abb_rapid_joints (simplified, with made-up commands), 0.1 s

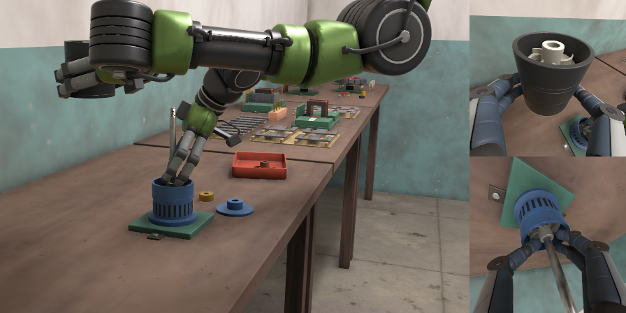R joints -47 16 70 -35 -70 -56, 514 171 90, 30 45 -84, -55 80 24, 21, tips 0 -19 144, 12 21 147, -12 18 146. L joints 33 10 85 76 -107 14, 596 292 264, 80 -50 -34, -53 -85 0, 69, tips 0 43 145, 12 -43 146, -12 -43 146. Torso joints 771. Base. Camera 136 1079 357, 27 -94 -23, -96 -28 2
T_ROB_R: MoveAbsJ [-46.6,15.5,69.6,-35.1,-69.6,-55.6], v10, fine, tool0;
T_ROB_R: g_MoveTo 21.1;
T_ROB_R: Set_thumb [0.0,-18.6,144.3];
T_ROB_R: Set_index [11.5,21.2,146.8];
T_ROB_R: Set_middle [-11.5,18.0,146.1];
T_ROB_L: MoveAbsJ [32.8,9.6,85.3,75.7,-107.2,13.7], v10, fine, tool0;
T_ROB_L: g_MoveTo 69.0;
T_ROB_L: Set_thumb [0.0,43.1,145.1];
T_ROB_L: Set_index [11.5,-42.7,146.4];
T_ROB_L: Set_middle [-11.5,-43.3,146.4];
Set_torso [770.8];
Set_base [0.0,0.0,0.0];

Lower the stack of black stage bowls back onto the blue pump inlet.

T_ROB_R: MoveAbsJ [-46.5,15.3,70.3,-34.9,-70.0,-56.0], v30, fine, tool0;
T_ROB_R: g_MoveTo 27.3;
T_ROB_R: Set_thumb [0.0,-24.8,145.5];
T_ROB_R: Set_index [11.5,20.9,146.5];
T_ROB_R: Set_middle [-11.5,18.7,146.3];
T_ROB_L: MoveAbsJ [32.7,9.6,85.4,75.7,-107.1,13.8], v10, fine, tool0;
T_ROB_L: g_MoveTo 54.3;
T_ROB_L: Set_thumb [0.0,30.3,143.7];
T_ROB_L: Set_index [11.5,-31.8,145.5];
T_ROB_L: Set_middle [-11.5,-31.4,145.5];
Set_base [0.0,-0.1,0.0];
